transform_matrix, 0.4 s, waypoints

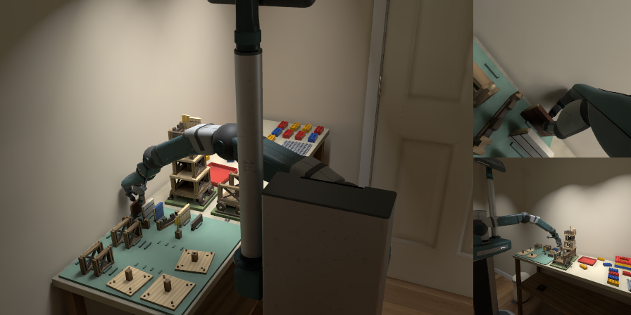R 286 751 63, 22 2 -98, 2 100 2, 0, tips 15 37 124, 16 57 126, 6 44 73. Base. Camera -890 -186 931, 81 38 -44, 41 -91 -3
matrix: -0.976 0.023 0.218 0.286 0.027 0.999 0.019 0.751 -0.217 0.024 -0.976 0.063; gripper: 0.000; thumb: 0.015 0.037 0.124; index: 0.016 0.057 0.126; middle: 0.006 0.044 0.073
base: 0.000 0.000 0.000

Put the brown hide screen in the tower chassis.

matrix: -0.974 0.021 0.224 0.281 0.027 0.999 0.024 0.737 -0.224 0.029 -0.974 0.113; thumb: 0.016 0.047 0.121; index: 0.018 0.047 0.123; middle: 0.006 0.044 0.069
base: 0.001 0.000 -0.001
